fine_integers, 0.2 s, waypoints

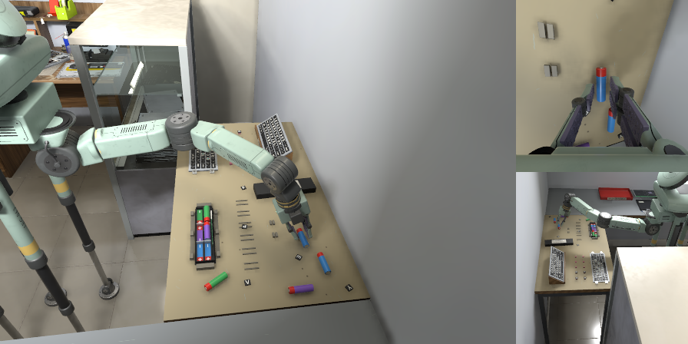R 915 -235 840, 36 5 -93, 92 12 36, 26. Base. Camera 675 -835 1554, 13 77 -62, 99 -12 6
91540,-23465,84022,18957,21532,4034,2601,0,0,0

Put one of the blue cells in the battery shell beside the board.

91994,-23398,82836,18877,21618,4047,2600,4,-2,0
